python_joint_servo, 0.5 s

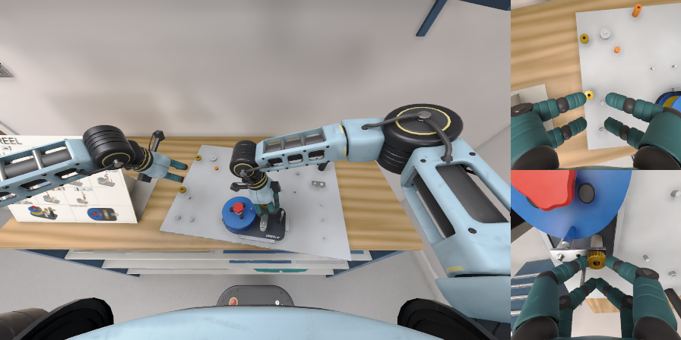R joints 94 11 -109 99 -86 91 -83, 376 -49 82, -7 -33 -94, 98 -18 -1, 18, tips 18 -16 130, 19 18 130, -19 5 130, -19 -4 130. L joints 99 78 -106 128 -109 63 -51, 464 265 145, 41 -11 -90, -25 -97 0, 21, tips 19 18 109, 19 -18 109, -19 -19 109, -19 19 109. Torso joints 748. Base. Head 0 52. Camera 129 1 582, 62 0 -78, 0 -100 0
right.servo_j([1.648, 0.194, -1.909, 1.726, -1.499, 1.581, -1.456])
right.gripper.move(0.018)
right.move_thumb(0.018, -0.016, 0.130)
right.move_index(0.019, 0.018, 0.130)
right.move_middle(-0.019, 0.005, 0.130)
right.move_ring(-0.019, -0.004, 0.130)
left.servo_j([1.732, 1.370, -1.851, 2.234, -1.901, 1.098, -0.883])
left.gripper.move(0.021)
left.move_thumb(0.019, 0.018, 0.109)
left.move_index(0.019, -0.018, 0.109)
left.move_middle(-0.019, -0.019, 0.109)
left.move_ring(-0.019, 0.019, 0.109)
torso.move(0.748)
base.move(0.000, 0.000, 0.000)
head.move(0.001, 0.899)

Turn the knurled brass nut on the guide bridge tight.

right.servo_j([1.632, 0.199, -1.894, 1.688, -1.449, 1.589, -1.307])
right.gripper.move(0.003)
right.move_thumb(0.019, 0.014, 0.112)
right.move_index(0.019, -0.026, 0.099)
right.move_middle(-0.019, -0.034, 0.095)
right.move_ring(-0.019, 0.035, 0.094)
left.move_index(0.019, -0.019, 0.109)
left.move_ring(-0.019, 0.018, 0.109)
